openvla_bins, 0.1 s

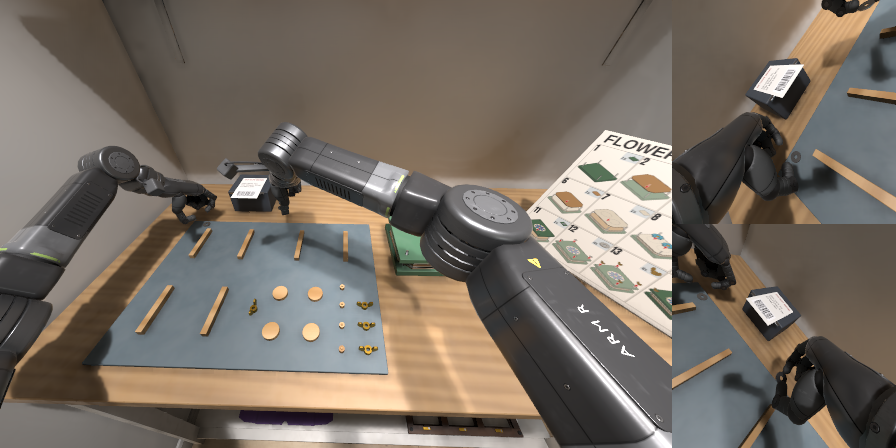R -135 -40 581, -1 75 66, -32 -63 71, 6, tips 18 32 107, 18 60 108, 6 45 64, -10 42 57, -21 41 52. L -381 -21 636, 1 75 66, -52 56 -64, 17, tips 17 -25 106, 17 -69 108, 6 -43 75, -10 -40 66, -21 -39 60. Base. Head 0 30. Camera 435, 0 -76 -65

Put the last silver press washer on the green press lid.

129 128 128 128 128 128 0 128 128 128 128 128 128 128 128 128 128 128 128 128 128 128 129 129 128 128 128 128 44 128 128 128 128 128 128 128 128 128 128 128 128 128 128 128 128 128 128 128 128
